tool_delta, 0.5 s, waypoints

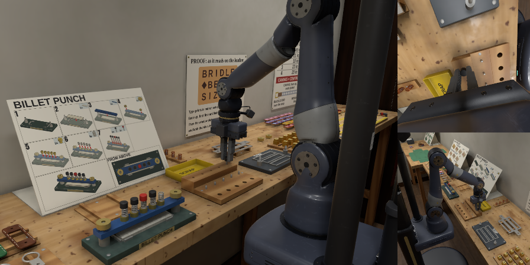R 102 350 1027, 0 100 0, 74 0 -67, 15. Base. Camera 413, 1 26 97, 100 -3 0

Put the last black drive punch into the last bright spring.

R475505437500500500485 B500500500
